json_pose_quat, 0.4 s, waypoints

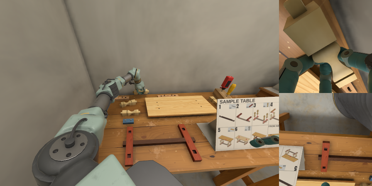R 352 -135 326, 0 0 -100, -37 93 0, 142, tips 0 -82 147, 71 41 147, -71 41 147. L 633 570 70, 35 1 -94, 61 76 23, 7, tips 0 24 146, 5 -3 146, -5 -3 146. Base. Head 45 35. Camera 89 64 582, 58 58 -57, 70 -71 0
{"right": {"position": [0.352, -0.135, 0.326], "rotation": [0.000, 0.188, -0.982, 0.000], "gripper": 0.142, "thumb": [0.000, -0.082, 0.147], "index": [0.071, 0.041, 0.147], "middle": [-0.071, 0.041, 0.147]}, "left": {"position": [0.633, 0.570, 0.070], "rotation": [0.163, 0.343, 0.923, 0.066], "gripper": 0.007, "thumb": [0.000, 0.024, 0.146], "index": [0.005, -0.003, 0.146], "middle": [-0.005, -0.003, 0.146]}, "base": [0.000, 0.000, 0.000], "head": [0.778, 0.605]}

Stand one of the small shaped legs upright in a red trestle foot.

{"right": {"rotation": [0.000, 0.187, -0.982, 0.000]}, "left": {"position": [0.612, 0.533, 0.098], "rotation": [0.142, 0.171, 0.972, -0.072], "gripper": 0.022, "thumb": [0.000, -0.002, 0.132], "index": [-0.024, 0.013, 0.120], "middle": [0.024, 0.014, 0.118]}}
